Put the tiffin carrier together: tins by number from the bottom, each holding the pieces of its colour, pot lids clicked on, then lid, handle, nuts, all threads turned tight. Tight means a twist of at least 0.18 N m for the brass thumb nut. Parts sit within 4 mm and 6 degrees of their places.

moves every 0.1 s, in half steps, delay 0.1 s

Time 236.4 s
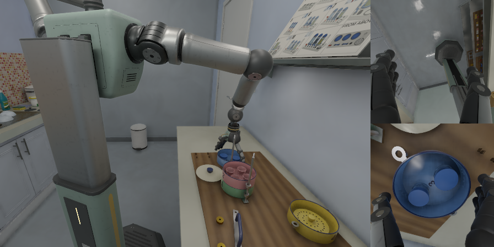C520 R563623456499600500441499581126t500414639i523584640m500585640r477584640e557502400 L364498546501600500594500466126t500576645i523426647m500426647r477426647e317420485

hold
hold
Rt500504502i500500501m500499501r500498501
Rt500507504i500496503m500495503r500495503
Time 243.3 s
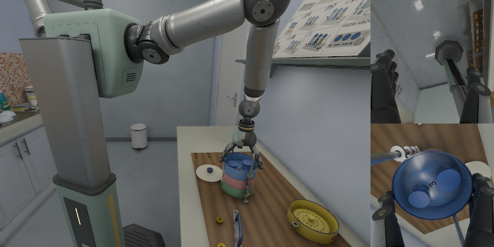C520 R559599403499600500409499542126t500421643i523577646m500580644r477576646e541466360 L364498546501600500594500466126t500576645i523426647m500426647r477426647e317420485

R500468491500494500500t500492495i500508495m500508495r500510494
R501472480500488500500t500494496m500505497r500507495
R508476457500474500500t500497498m500501499e473474478
R514482431500460500500m500499501r500501499
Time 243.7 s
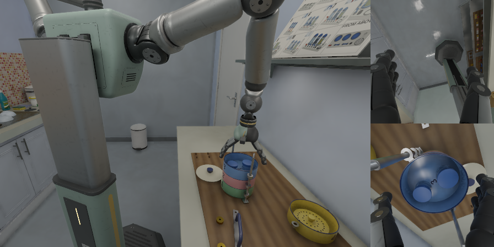C520 R559592400499600500406499535126t500414639i523584641m500586639r477584641e536462357 L364498546501600500594500466126t500576645i523426647m500426647r477426647e317420485

R518490413500450500500
R521496406500444500500m500499501
R524502414501450498500
R526506428501464498500
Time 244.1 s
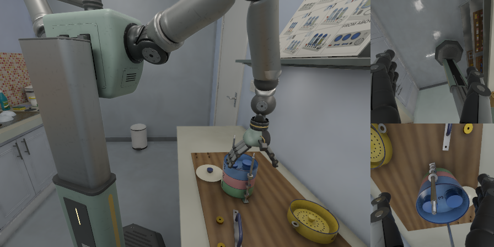C520 R563591384499600500400499503126t500413638i523584641m500585640r477584640e532456355 L364498546501600500594500466126t500576645i523426647m500426647r477426647e317420485

R532514444e506512501
R539524452498502499500e513526500
R555538460500522500500
R568550462500540500500
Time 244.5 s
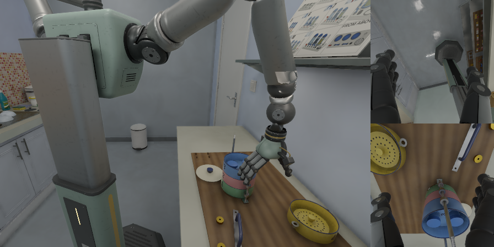C520 R571594371499600500401499488126t500413638i523584641m500585640r477584640e533458355 L364498546501600500594499466126t500576645i523426647m500426647r477426647e317420485

R573556464500546500500
R576556468500548500500
R577550471500546500500
R578540473499544497500
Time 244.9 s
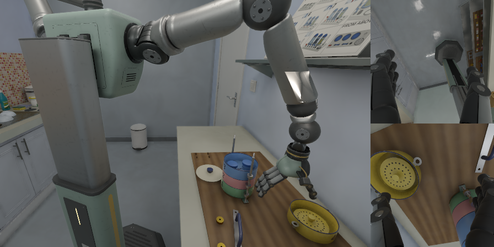C520 R587606363498600501402498521126t500413638i523584641m500585640r477584640e542472360 L364498546501600500594499466126t500576645i523426647m500426647r477426647e317420485

R575526479499540497500
R571512486498534499500
R560502491500526500500
R545496495501518498500
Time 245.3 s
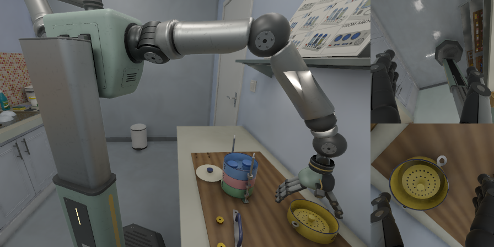C520 R606613359499600501414498551126t500413638i523584641m500585640r477584640e551488372 L364498546501600500594499466126t500576645i523426647m500426647r477426647e317420485

R524496496499510497500
hold
hold
R496496498
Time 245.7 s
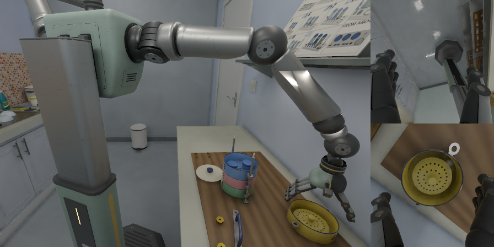C520 R611613359499600501417499556126t500413638i523584641m500585640r477584640e552489375 L364498546501600500594500466126t500576645i523426647m500426647r477426647e317420485

hold
hold
R498522499
R500546500
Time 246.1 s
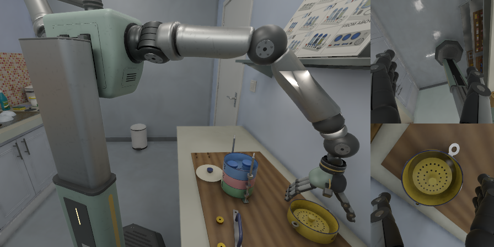C520 R611613359500600501418499557126t500413638i523584641m500585640r477584640e552491376 L364498546501600500594500466126t500576645i523426647m500426647r477426647e317420485

R501546503
R493540501
R491524500
R492508498
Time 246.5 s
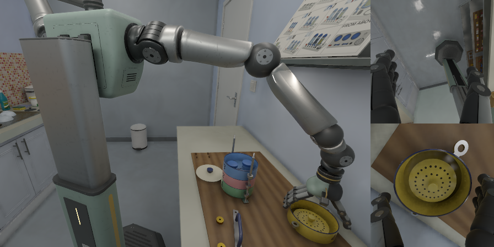C520 R611623359499600500417499556126t500413638i523584641m500585640r477584640e554502385 L364498547501600500594500466126t500576645i523426647m500426647r477426647e317420485

R496498498503500499500
hold
hold
hold
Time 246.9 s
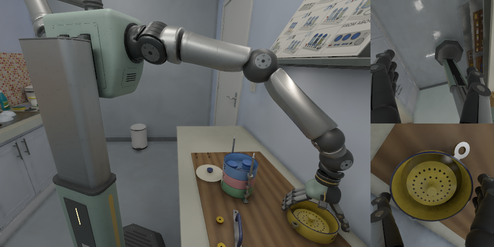C520 R611624359499600501417499556126t500413638i523584641m500585640r477584640e554503385 L364498546501600500594499466126t500576645i523426647m500426647r477426647e317420485

hold
hold
hold
R498496499
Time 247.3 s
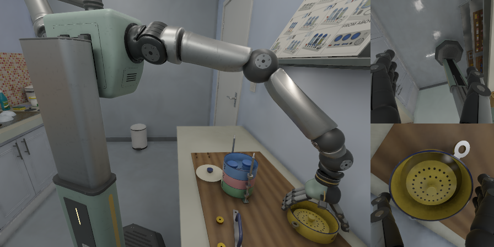C520 R611624359499600501417499556126t500413638i523584641m500585640r477584640e554502385 L364498546501600500594500466126t500576645i523426647m500426647r477426647e317420485

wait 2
Rt500502501i500498501m500498501
R498496499t500505503i500495503m500494503r500497502
Rt500508505i500491505m500491505r500494504
Rt500511506i500489505m500489505r500490506
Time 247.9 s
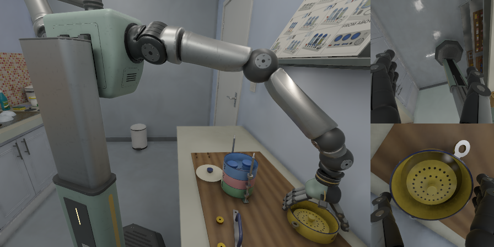C520 R611624359499600501417499556126t500416640i523582642m500582642r477583641e554502385 L364498546501600500594500466126t500576645i523426647m500426647r477426647e317420485

Rt500511505i500488504m500489504r500489505
Rt500504501i500489502m500502499r500489503
Rt500497499i500498501r500490501
Rt500503501i500496501m500492503r500498501
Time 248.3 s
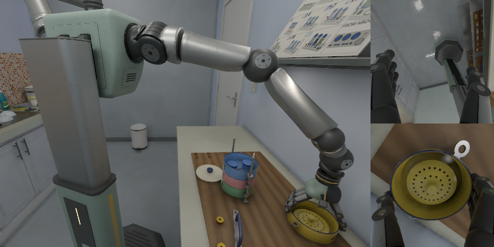C520 R611624359499600501417499556126t500420642i523572646m500577644r477572646e554502385 L364498546501600500594500466126t500576645i523426647m500426647r477426647e317420485

Rt500518507i500491504m500484506r500494503
Rt500532509i500484504m500478506r500488504
Rt500535510i500482505m500480506r500484505
Rt500538509i500478503m500476504r500481503
hold
R498496499i500479503
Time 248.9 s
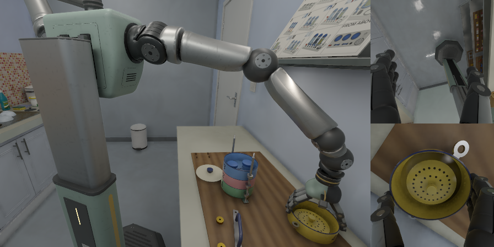C520 R611624359500600501417499556126t500420642i523570646m500573645r477569647e554502385 L364498546501600500594500466126t500576645i523426647m500426647r477426647e317420485

R498482499500500500500
R495466497
R473466491500496500500
R448474488500492500500
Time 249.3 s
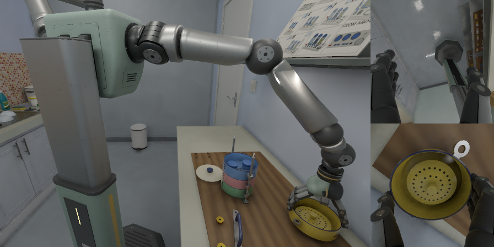C520 R611619359500600501417500556126t500421643i523570646m500573645r477570646e554496383 L364498546500600500594500466126t500576645i523426647m500426647r477426647e317420485

R427474486500488500500
R412468484499484502500e470432448
R411454490499480502500e466422452
R416438499498476499500
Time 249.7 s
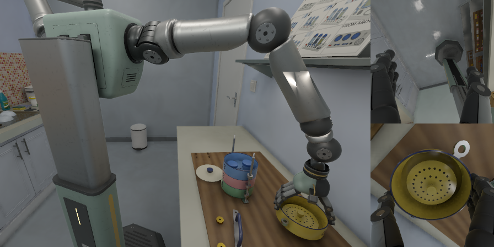C520 R592612355499600501411499545126t500421643i523570646m500573645r477570646e546477365 L364498546501600500594500466126t500576645i523426647m500426647r477426647e317420485

R426424506500476500500
R432416507499474502500
R438412508502472501500
R445410509502472501500
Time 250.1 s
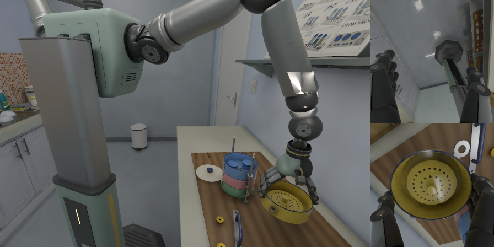C520 R578597357500600500404500529126t500421643i523570646m500573645r477570646e538462359 L364498546501600500594500466126t500576645i523426647m500426647r477426647e317420486

R457404510500470500500
R472400513499468502500
R485402517501466503500e456428517
R494408522502464501500e459436520
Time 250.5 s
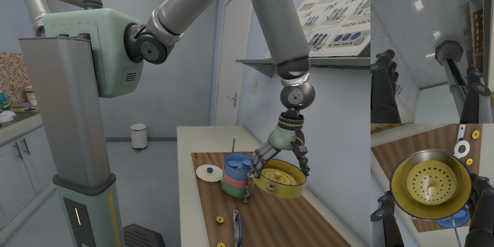C520 R571573360499600500400499502126t500421643i523570646m500573645r477570646e525438361 L364498546501600500594500466126t500576645i523426647m500426647r477426647e317420486

R493428528500466500500e471450524
R490452539500470500500
R482472560502466501500
R474486581502462501500
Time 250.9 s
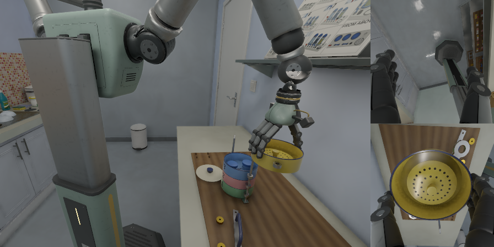C520 R569562368500600500402500479126t500421643i523570646m500573645r477570646e520430364 L364498546501600500594500466126t500576645i523426647m500426647r477426647e317420486

R471494592500458500500
R468498598500456500500
R467502600500456500500
R470506594500458500500
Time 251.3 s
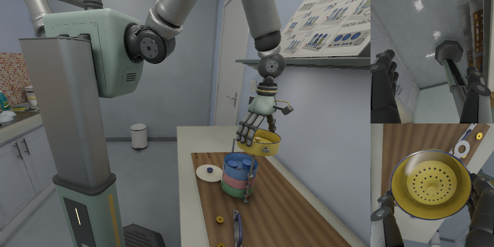C520 R563561388500600499414499449126t500421643i523570646m500573645r477570646e521426371 L364498546501600500594500466126t500576645i523426647m500426647r477426647e317420485

R474510576502466501500
R483512549502478501500
R490508526502488501500
hold
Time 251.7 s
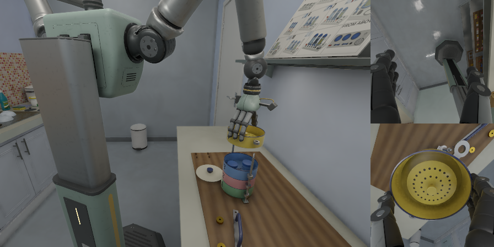C520 R558564404499600499428499430126t500421643i523570646m500573645r477570646e527427377 L364498546501600500594500466126t500576645i523426647m500426647r477426647e317420485

R498498499
hold
R498500499
R499516497
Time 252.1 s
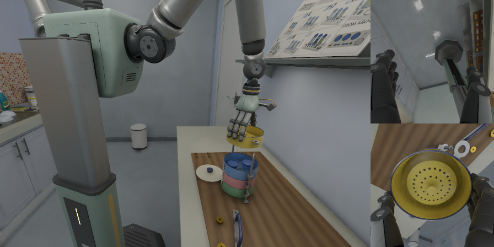C520 R558564404499600500428499430126t500421643i523570646m500573645r477570646e527428376 L364498546501600500594499466126t500576645i523426647m500426647r477426647e317420485

R500536496503500499500
R498542495
R499538497
R499532497
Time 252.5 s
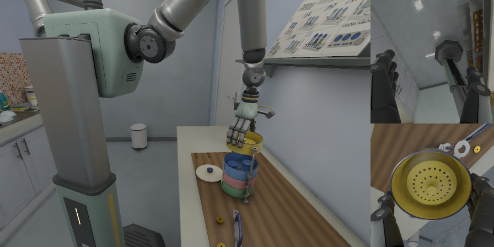C520 R558572403499600501428500430126t500421643i523570646m500573645r477570646e531432376 L364498546501600500594499466126t500576645i523426647m500426647r477426647e317420485

R496530498
R496532498
R496536498
R499538497
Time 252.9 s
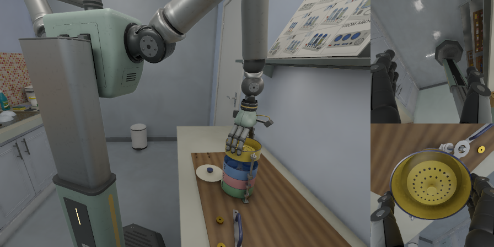C520 R558581403499600501428500430126t500421643i523570646m500573645r477570646e538440376 L364498546501600500594499466126t500576645i523426647m500426647r477426647e317420485

R496540498
R498532499
R498522499
R496510498
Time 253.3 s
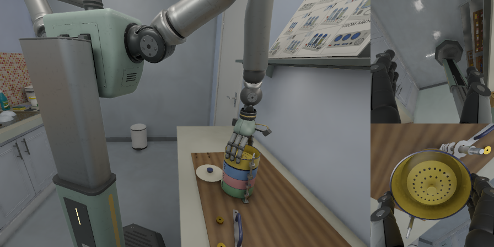C520 R558588403499600501428500430126t500421643i523570646m500573645r477570646e541445377 L364498546501600500594500466126t500576645i523426647m500426647r477426647e317420485

hold
hold
hold
R499498497t500532509i500482504m500481505r500485504
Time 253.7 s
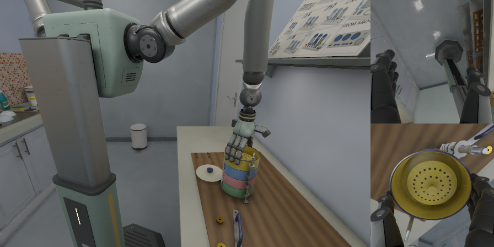C520 R558588403499600501428500430126t500421643i523570646m500573645r477570646e542446377 L363498546501600500594499466126t500576645i523426647m500426647r477426647e317420485

Rt500513505i500492502m500492503r500494502
R498498499t500499500i500501500m500501500r500501500
hold
Ri500501500
R498496499t500501500m500501500r500501500
R498484499t500500499i500502500m500502500r500502500
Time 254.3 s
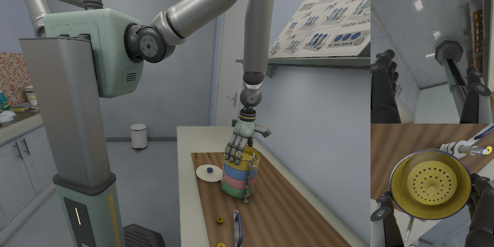C520 R558588403499600501428500430126t500418642i523572645m500575644r477571646e542446377 L364498546501600500594500466126t500576645i523426647m500426647r477426647e317420485

R498472499t500496498i500507499m500506499r500507499
R496468498t500494496i500510496m500507497r500510496
R496472498i500509496m500506497r500509496
R498482499t500498499i500505497
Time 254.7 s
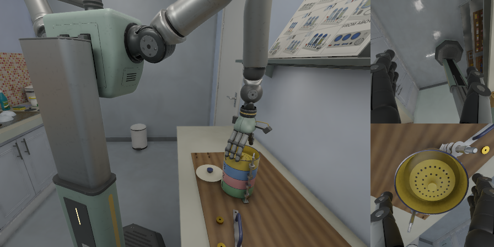C520 R558583403499600501428500430126t500415639i523580643m500582643r477579644e539441377 L364498546501600500594500466126t500576645i523426647m500426647r477426647e317420485

Rt500501500m500501499r500503498
hold
hold
R497498496
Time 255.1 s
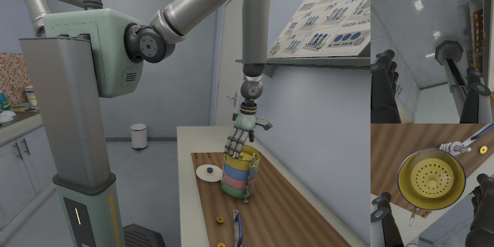C520 R558582403499600501428500430126t500415639i523583641m500583641r477583641e538441377 L364498546501600500594500466126t500576645i523426647m500426647r477426647e317420485

hold
R496490498
R494476499
R477478498
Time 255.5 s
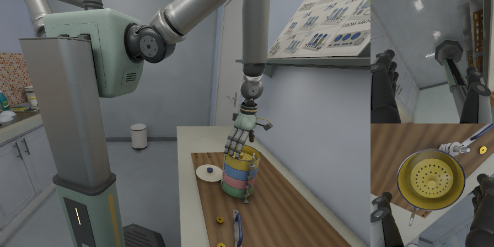C520 R558581403499600501428500430126t500415639i523583641m500583641r477584641e538440377 L364498546501600500594500466126t500576645i523426647m500426647r477426647e317420485

R451496496498500499500
R442512496
R449516495
R466512497
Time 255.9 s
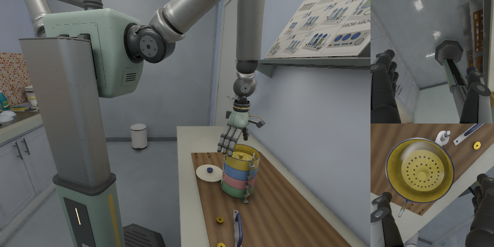C520 R548580403500600500428500430126t500415639i523583641m500583641r477584641e536438376 L363498546501600500594499466126t500576645i523426647m500426647r477426647e317420485

R485506499
hold
hold
R499498497
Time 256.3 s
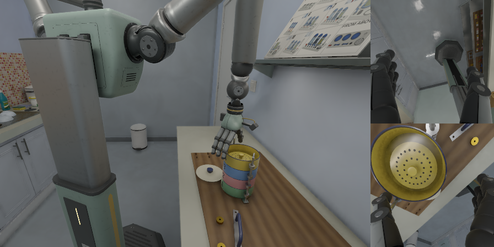C520 R545582403500600500428500430126t500415639i523583641m500583641r477584641e537439376 L364498546501600500594500466126t500576645i523426647m500426647r477426647e317420485

hold
hold
R500498496
hold
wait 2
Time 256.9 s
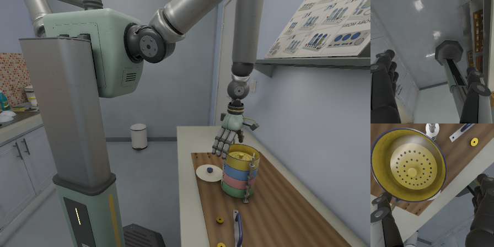C520 R546582402500600500428500430126t500415639i523583641m500583641r477584641e536438376 L364498546501600500594500466126t500576645i523426647m500426647r477426647e317420485

Ri500501499r500501500
Rt500502502i500506497m500497502r500506497
Rt500506504i500509495m500494504r500512493
Rt500508505i500513493m500492505r500515490
Rt500508504i500514491m500493504r500511493
Rt500505503r500506496
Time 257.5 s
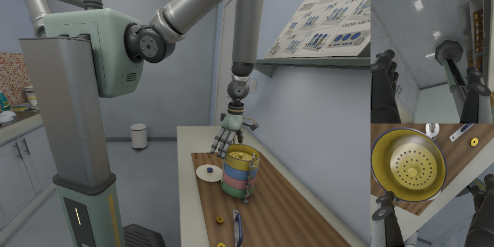C520 R546582402499600500428500430126t500421643i523597633m500577645r477598632e536439376 L364498546501600500594500466126t500576645i523426647m500426647r477426647e317420485

Ri500505496r500504497
hold
Rr500502498
R494498504501508498500t500504500m500496500
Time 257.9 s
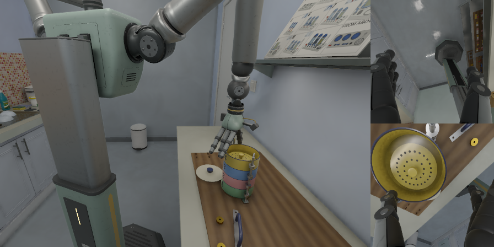C520 R546582402499600500428500430126t500424645i523602629m500575646r477602630e536439376 L364498546501600500594500466126t500576645i523426647m500426647r477426647e317420485

R485494513501524498500t500507500m500492500
R477492524500544500500t500510500m500490500
R472490535500560500500t500511500m500490500
R471490541500572500500t500510500m500490500
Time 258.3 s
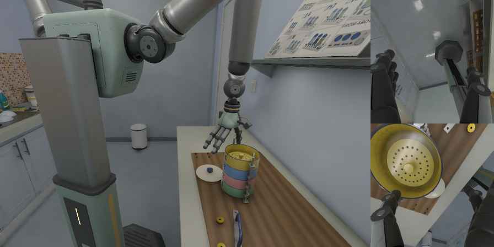C520 R542581406500600500414500450115t500432645i523602629m500565647r477602629e536439376 L364498546501600500594500466126t500576645i523426647m500426647r477426647e317420485

R475492541500576500500t500508500m500489500
R481496544502578501500t500506500m500489500
R485498544501578503500t500506500m500489500
R485498548501576503500t500506499m500489500
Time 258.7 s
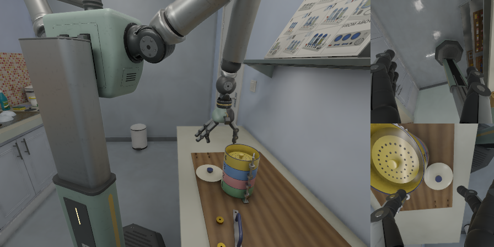C520 R538579416500600500400500505093t500441646i523602629m500552647r477602629e539442376 L363498546501600500594500466126t500576645i523426647m500426647r477426647e317420485

R484500555501576503500t500507499m500488500
R479506557501560503500t500508499m500488500
R472514558502534501500t500509500m500488500
R472536544502506501500t500509500m500495500
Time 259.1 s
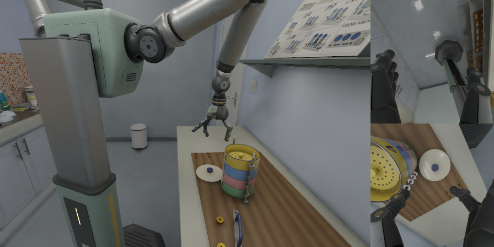C520 R533581430499600501415499552069t500450645i523602629m500537647r477602629e547454380 L364498546501600500594500466126t500576645i523426647m500426647r477426647e317420485

R476562522501486503500t500509500m500495500
R486582502502480501500t500509500m500497500
R495594488502482501500t500509500m500497500
R503596484500486500500t500506500m500499500
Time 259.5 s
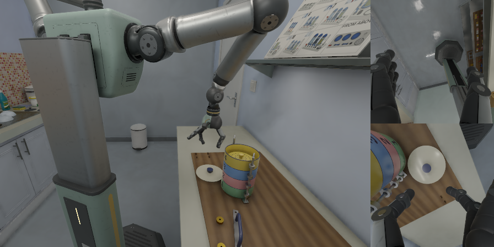C520 R530595433497600501410497543057t500458645i523602629m500533647r477602629e553468383 L364498546501600500594499466126t500576645i523426647m500426647r477426647e317420485

R509596482500488500500t500507499i500499501m500487497r500498502
R509582482500490500500t500501500i500500499m500499500r500501500
R507560486501494498500t500503500
R504534491501496498500t500503500
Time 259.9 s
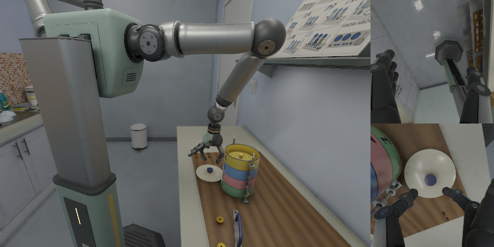C520 R531615429497600501406497535045t500464645i523601631m500527646r477603629e556484385 L364498546501600500594499466126t500576645i523426647m500426647r477426647e317420485

R498512495i500504496
Ri500504496
Ri500504496
hold
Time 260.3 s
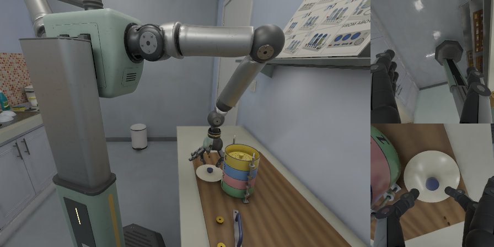C520 R532618428497600501406497534047t500467645i523599632m500531647r477601630e556487385 L364498546501600500594499466126t500576645i523426647m500426647r477426647e317420485

hold
hold
R499498502i500504496
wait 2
Ri500504496
hold
R498502499
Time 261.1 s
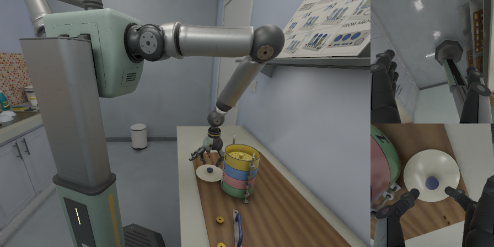C520 R532618429497600501406497534046t500467645i523598633m500531647r477601630e556487385 L364498546501600500594500466126t500576645i523426647m500426647r477426647e317420485

R498522499
R496542498i500504496
R496544498
R498536499
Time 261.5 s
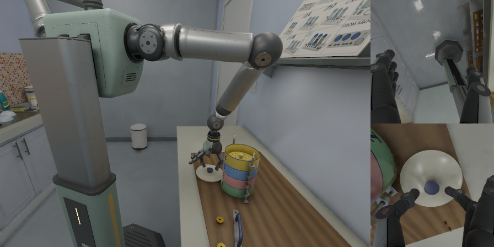C520 R531624429497600501406497534046t500467645i523598633m500531647r477601630e556492385 L364498546501600500594499466126t500576645i523426647m500426647r477426647e317420485

R498518499
Ri500504496
R498502499
hold
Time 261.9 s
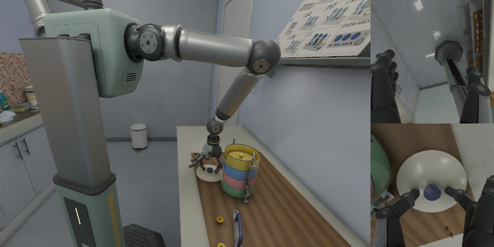C520 R532628429497600501406497534046t500467645i523598633m500531647r477601630e555496386 L363498546501600500594499466126t500576645i523426647m500426647r477426647e317420485

R498500499t500501501i500505496m500498500r500501499
Rt500504501m500494500
R498498499t500508501m500491500
Rt500511500m500489500
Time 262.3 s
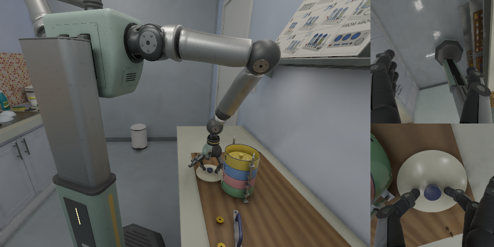C520 R532628429498600501406498534042t500468645i523600631m500528647r477601631e555496386 L363498546501600500594499466126t500576645i523426647m500426647r477426647e317420485

Rt500513500m500495500
Rt500506500m500499500
hold
Rt500504498m500490497r500501499
Rt500509496i500497502m500482494r500498502
Rt500513495i500494505m500477492r500495504
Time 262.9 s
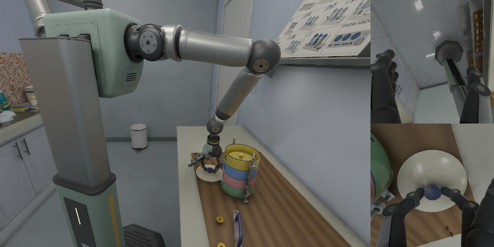C520 R532628429497600501406497534027t500477645i523601630m500522647r477600631e555496386 L364498546501600500594500466126t500576645i523426647m500426647r477426647e317420485

Ri500492506m500479492r500493506
Ri500494505r500493506
R498498499502502501500i500496503r500493505
hold
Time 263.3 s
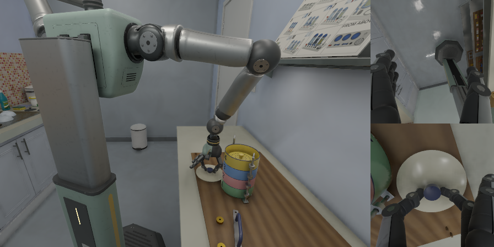C520 R532628429497600501406497534026t500477645i523591639m500521647r477594636e555496386 L364498546501600500594500466126t500576645i523426647m500426647r477426647e317420485

hold
R498476499
R500452500i500499501
R503424508500498500500
